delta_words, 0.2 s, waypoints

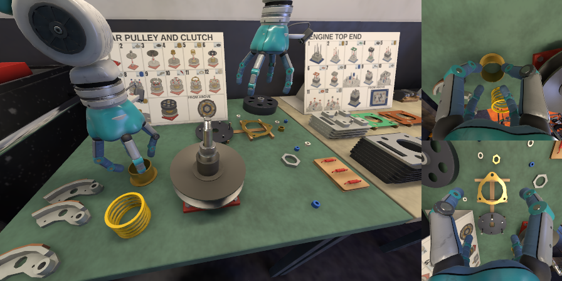R 138 117 399, 0 100 1, -59 0 -81, 118, tips 0 -66 123, 65 0 123, 0 65 123, -65 0 123. L -159 214 209, 1 100 -1, 76 0 65, 48, tips 0 31 124, 31 0 123, 0 -30 123, -31 0 123. Base. Head -9 38. Camera 271, 0 62 79, 100 0 0

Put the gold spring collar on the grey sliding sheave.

R right 0 close 1t500500500i500500500m500500500r500500500 L right 2 down 11 away 1 tipaway 0 open 9t500504500i505500500m500495500r496500500 B500500500
